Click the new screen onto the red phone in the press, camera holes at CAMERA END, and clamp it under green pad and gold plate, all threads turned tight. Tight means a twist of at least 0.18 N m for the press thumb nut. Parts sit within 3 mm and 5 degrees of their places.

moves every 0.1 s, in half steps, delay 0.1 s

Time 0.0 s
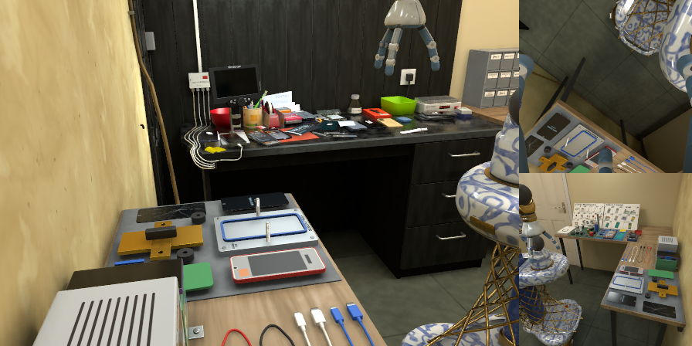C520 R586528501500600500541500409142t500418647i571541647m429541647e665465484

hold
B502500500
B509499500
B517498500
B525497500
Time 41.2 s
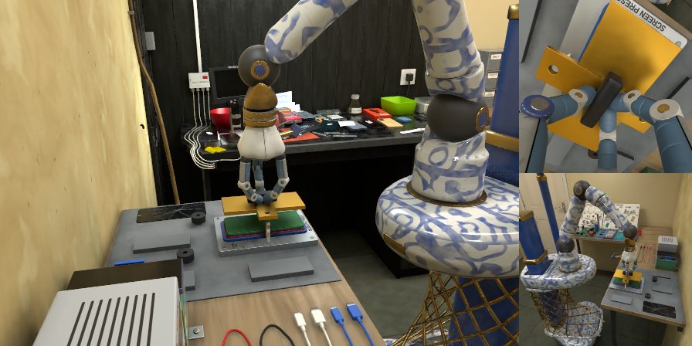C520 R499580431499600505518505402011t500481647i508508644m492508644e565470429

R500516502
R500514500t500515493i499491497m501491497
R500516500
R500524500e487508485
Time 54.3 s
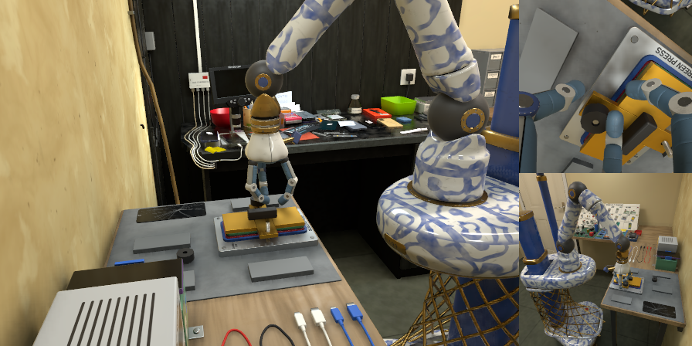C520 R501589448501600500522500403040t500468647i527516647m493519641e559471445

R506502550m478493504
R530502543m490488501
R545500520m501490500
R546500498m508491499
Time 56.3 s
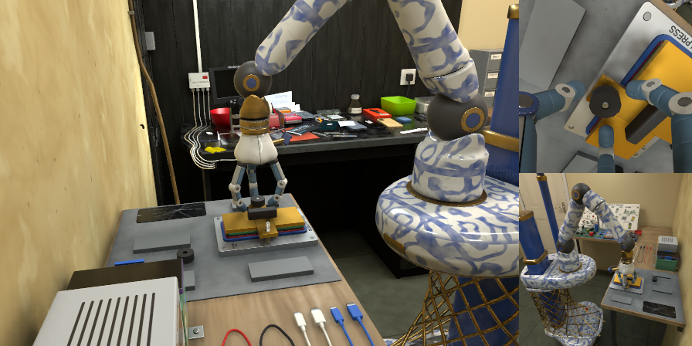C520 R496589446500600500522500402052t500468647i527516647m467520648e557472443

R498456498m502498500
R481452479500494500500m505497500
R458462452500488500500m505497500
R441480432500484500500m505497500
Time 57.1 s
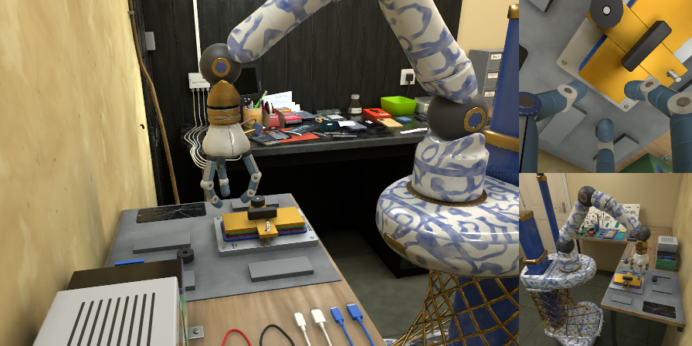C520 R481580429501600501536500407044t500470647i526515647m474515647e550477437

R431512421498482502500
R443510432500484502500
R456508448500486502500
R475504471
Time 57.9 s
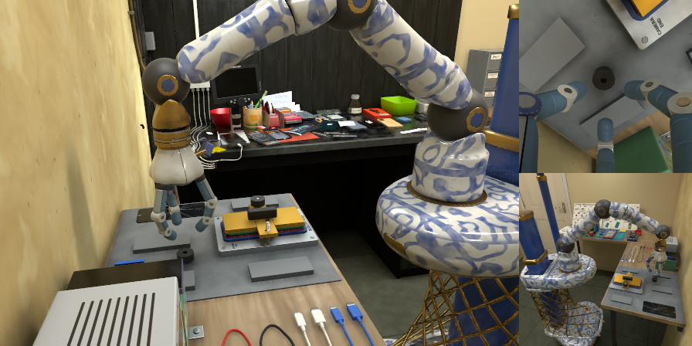C520 R463583408500600501552500414044t500470647i526515647m474515647e536492428

R496546502
R496554502
R498546502
R500540502
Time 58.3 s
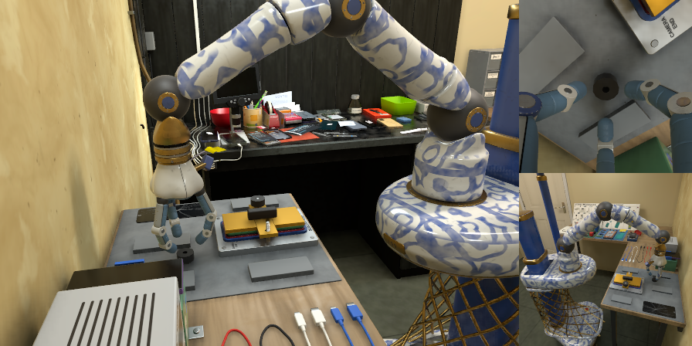C520 R462591408500600500552500414044t500470647i526515647m474515647e533495428

R500536500
R500520500
hold
hold
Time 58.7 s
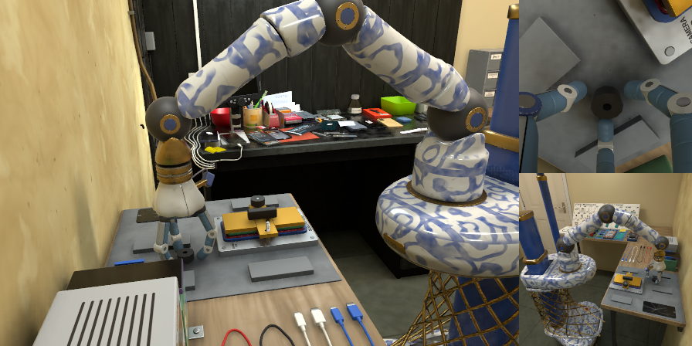C520 R462598408500600500552500414044t500470647i526515647m474515647e531498427

hold
R500500500t500504500i497499500m503498500
Rt500510500i493496500m508495500
Rt500512500i489494500m510494500
Rt500503499i497498499m504498499
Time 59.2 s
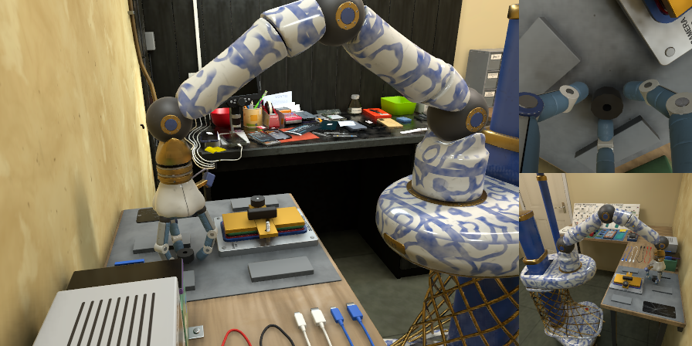C520 R462598408500600500552500414038t500474647i524514647m477513647e531498427

Rt500508497i490494496m511494496
Rt500513493i483491491m517490490
Rt500517492i479489489m521488488
hold
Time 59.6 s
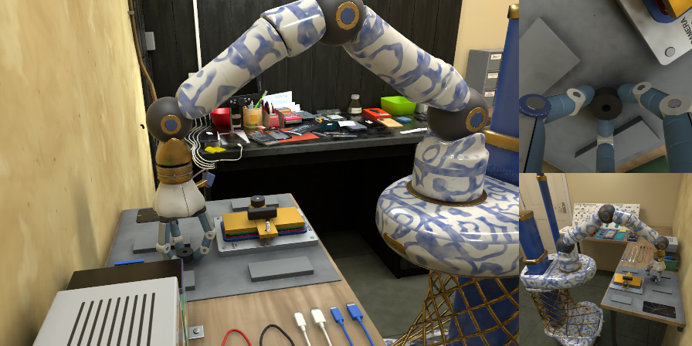C520 R462598408500600500552500414026t500480646i519511646m482510646e531498427

Rm519489489
hold
Ri481488489
R500494500
R500474500
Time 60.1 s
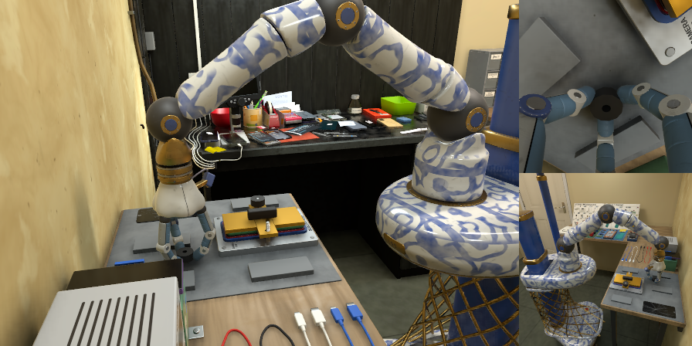C520 R462598408500600500552500414025t500480646i518511646m483510646e531498427

R502448500
R506420500500496500500e526468503
R516410503500486500500e534458505
R550434510500460500500
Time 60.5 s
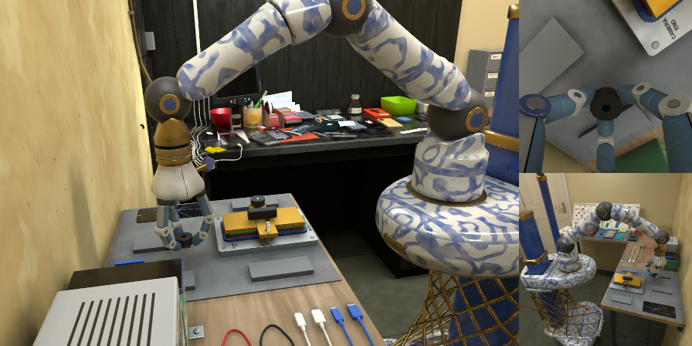C520 R462587408500600500553500415025t500480646i519511646m483510646e535493428

R585468517500434498500
R601488520500420498500
R603498520500416500500
R607502520500416500500
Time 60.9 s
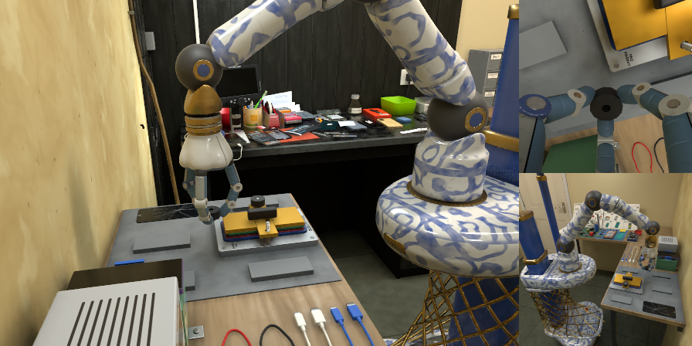C520 R478578411500600500583500445025t500480646i519511646m483510646e547479434

R603502520500420498500
R583502515500434498500
R560502510500452498500
R532502505500474498500
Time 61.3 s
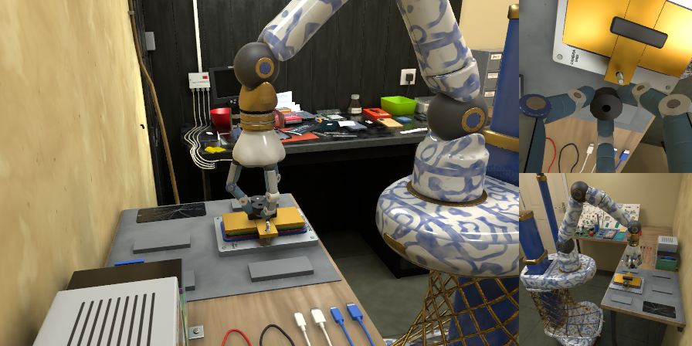C520 R500579415499600500600501500025t500480646i519511646m483510646e562470441

Rm518488489
hold
hold
R492510510
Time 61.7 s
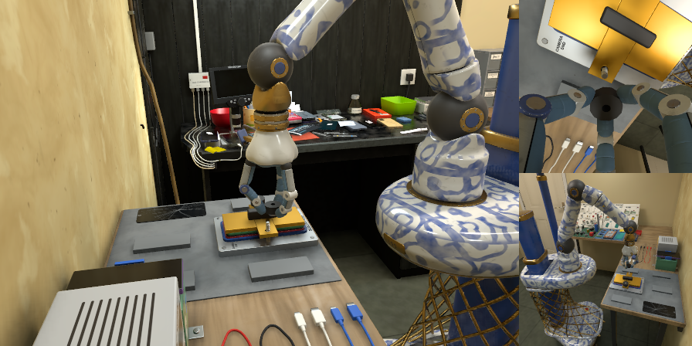C520 R504579416500600500599500512025t500480646i519511646m483510646e564469441

R483520517
R485524515
R494522506
R498520502
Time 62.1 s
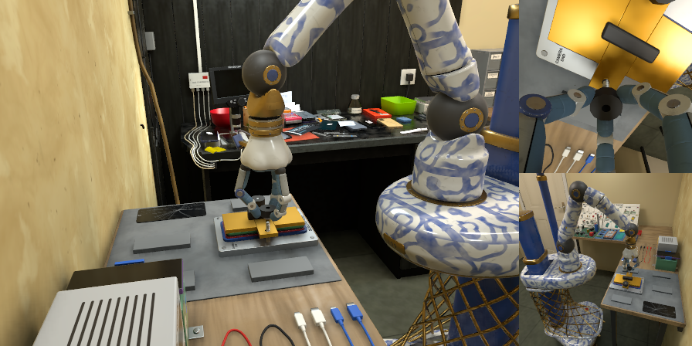C520 R501583418500600500599500512025t500480646i519510646m483510646e561470442

R498520500
R500522500
R500520500500506502500
R500512500502546500500
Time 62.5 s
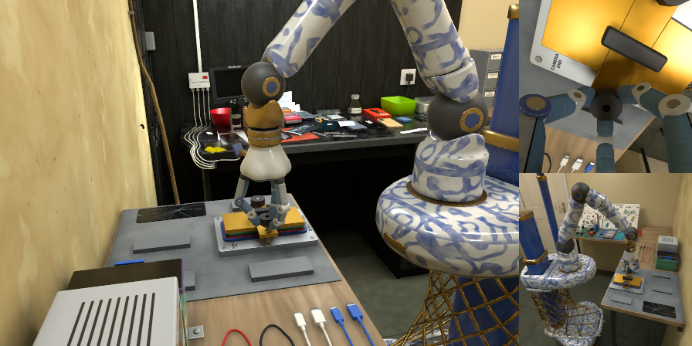C520 R501587419500600500599500511025t500480646i519511646m482510646e558472441

R500504500502588500500
R500502502500606500500
R500502502500610500500
R500502500500612498500e507502472
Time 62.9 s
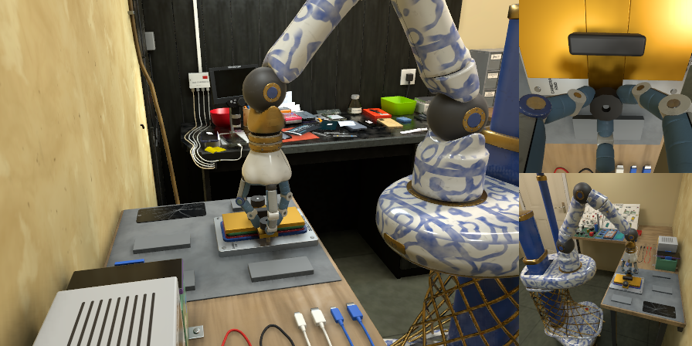C520 R501589418500600500591500459025t500480646i519510646m483510646e558472438

R500502500500606498500
R500502500500566500500
R500502500500524500500
hold
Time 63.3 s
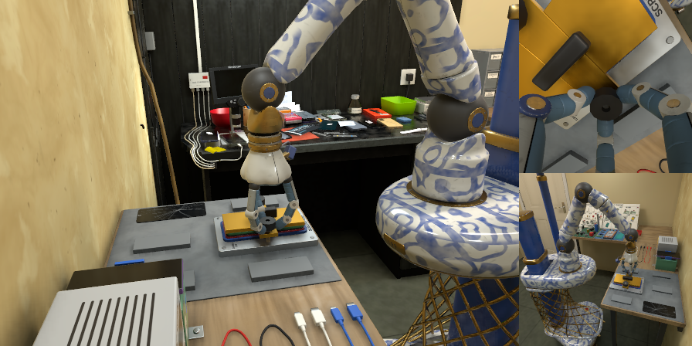C520 R501589419500600500544500410025t500480646i519510646m483510646e559472434

hold
R504500494t500511495i486491493m513490493
R506500490t500504499i495497498m505497498
R509500486t500501500i500501500m500501500
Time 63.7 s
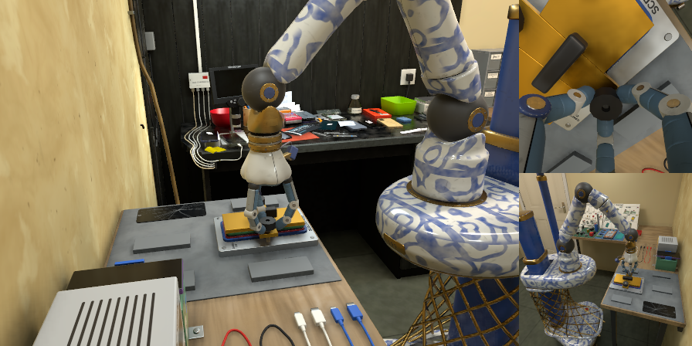C520 R501589419500600500542500409025t500480646i519510646m483510646e559472434

R513498484t500501499i501502500m499502500
R527500483t500502498i502503500m498503500
R541502482t500504498i504502500m497502500
R541502468t500504497i506504500m494504500
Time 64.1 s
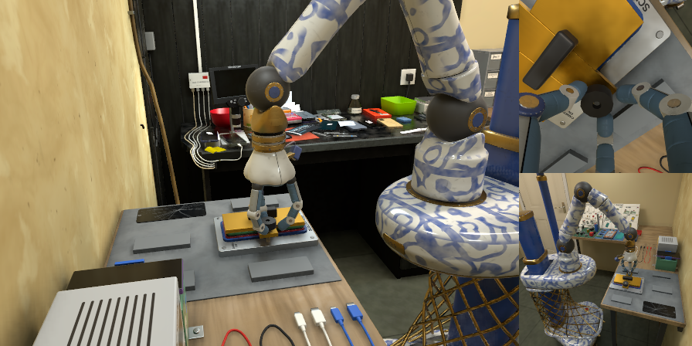C520 R503588417500600500542501409033t500469648i519510646m482510646e561471433

R530502451t500503497i507505501m492505501
R504502444
R482500453m495503501
R465500479
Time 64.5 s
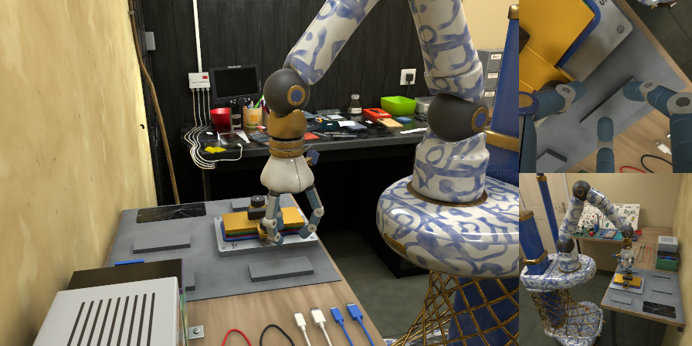C520 R509589408500600500542501409043t500470646i526515646m475514646e564470431

R458500500t500498500
R463500525t500498501
R474500543t500495502
R496500550t500493503
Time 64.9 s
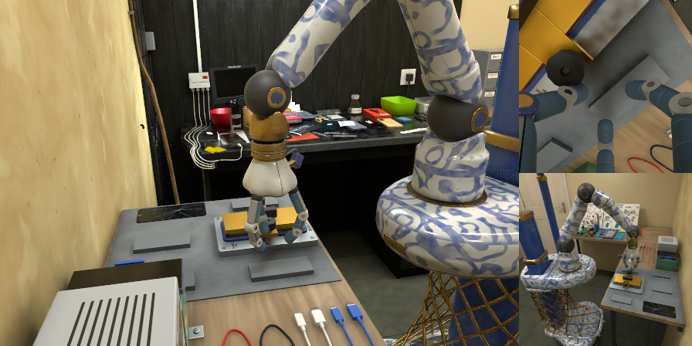C520 R501589407500600500542500409043t500474644i527516647m473516647e559473430

R520500547t500491503
R545502530t500491502
R548500502
R539500475t500501500
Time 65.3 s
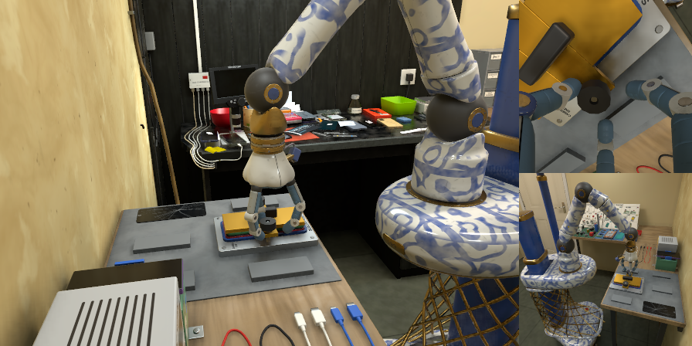C520 R503589416500600500543500409050t500463648i527516647m473516647e561471434

R528500457t500505500
R508500450t500509499
R482500451t500513498
R455500468t500512498
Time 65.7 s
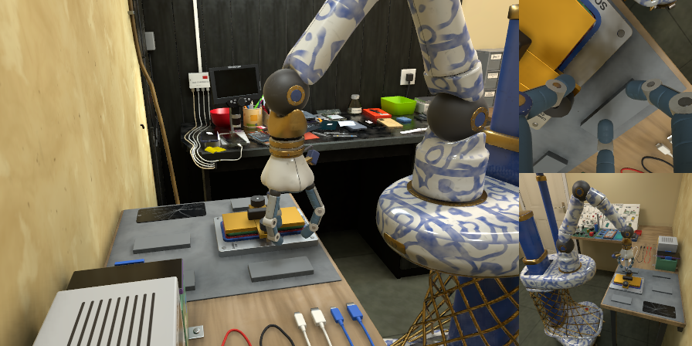C520 R511589410501600501541500409053t500460648i527516647m473516647e564470431

R452500498t500505498
R465498527t500502499
R476500543t500498500
R496502548t500494502
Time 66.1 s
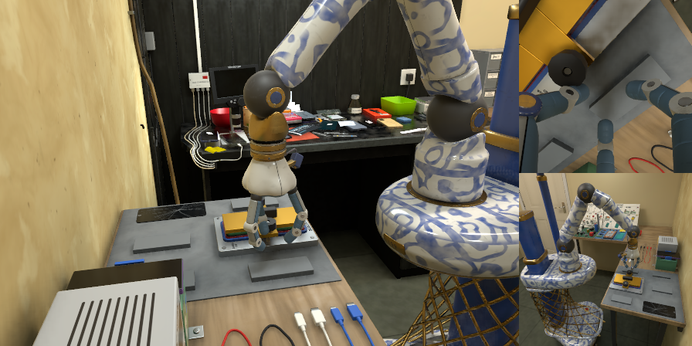C520 R501589407500600500542500409042t500475645i527516647m473516647e559473430

R520502547t500490503
R545502532t500488503
R560502508t500493501
R543500474
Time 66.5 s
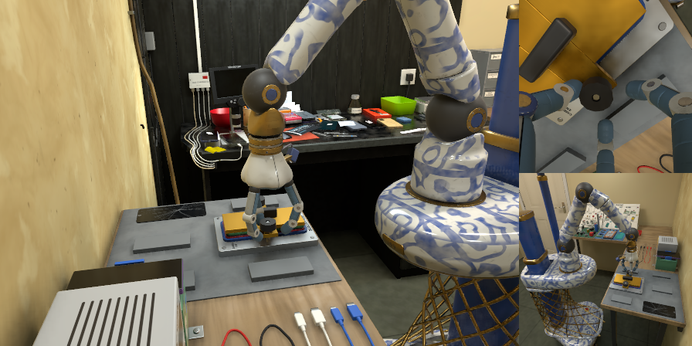C520 R503589416500600500543500410049t500465647i527516647m473516647e560471434

R528500455t500503500
R506500450t500508499
R482500451t500513499
R457500466t500513498
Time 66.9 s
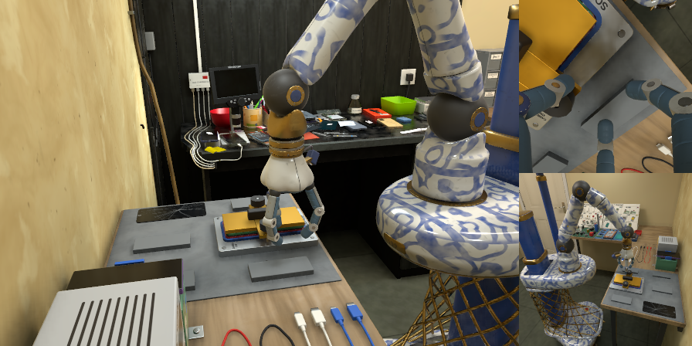C520 R510589410501600501541500409054t500458648i527516647m473516647e563471432

R452502496t500506499
R463500527t500502499
R476498543t500499500
R496500548t500495501
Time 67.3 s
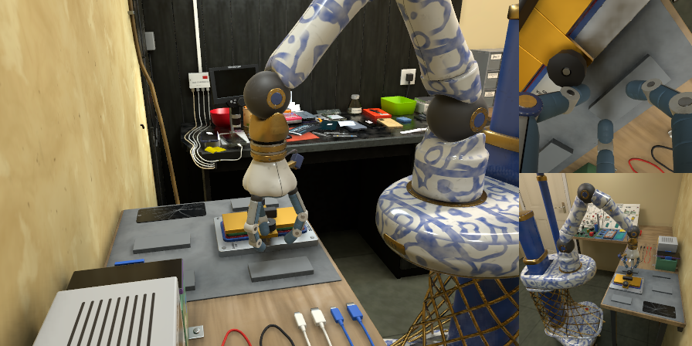C520 R501589407500600500542500409042t500476645i527516647m473516647e558473430

R520502547t500491503
R543502532t500489503
R554500512t500493502
R512498508t500499500e508496496
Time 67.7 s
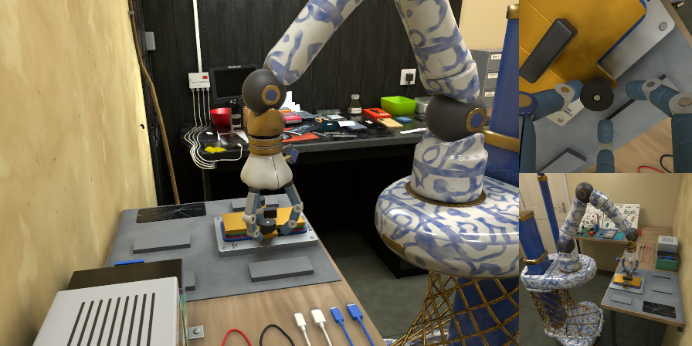C520 R503589416500600500543500410049t500466647i527516647m473516647e560472434

R471498519500494498500t500502500
R469498517500454500500t500503499
R490498508500412502500t500505499i498499500m503498500
R502498502500396502500t500510499i493496500m508496500
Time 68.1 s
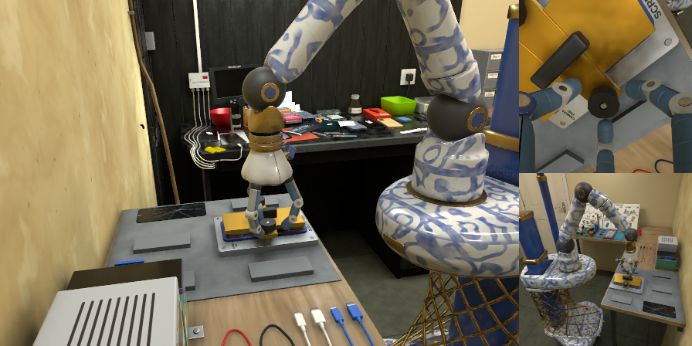C520 R501589418500600500549500413049t500465647i527516647m473516647e559472435

R500500500500400500500t500513500i490494500m511494500
R500500500500436500500t500512500i490494500m510494500
R500500500500478500500t500505500i495497500m505497500
Rt500505500i500500499m501499500
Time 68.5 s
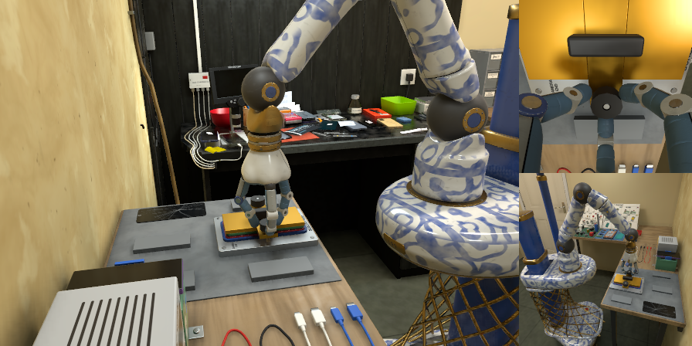C520 R501589419500600500595500469029t500478647i520512647m481511647e558472439

R500500500t500509496i488493494m512494494
R500500500500508500500t500518491i477487486m523487486
R500500500500544500500t500520489i473484483m527485482
R500498500500584500500t500516492i478488488m522487487
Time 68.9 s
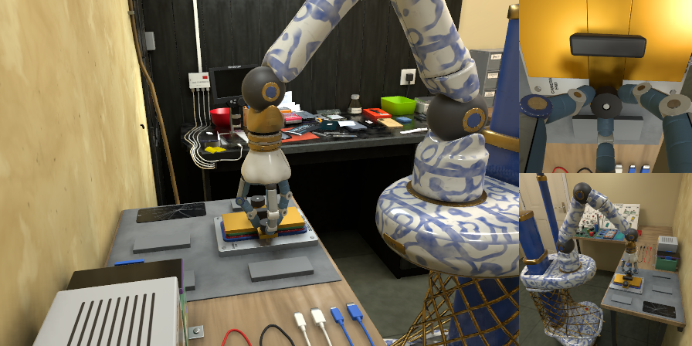C520 R501589419500600500595500468025t500480647i519511646m483510647e558472439

R500498500500604500500m521487487
R500498500500606500500t500517491i475488486m523485485
R500498500500606500500t500519490i472487484m525484483
R500498498500608498500t500515492i477491488m520486487
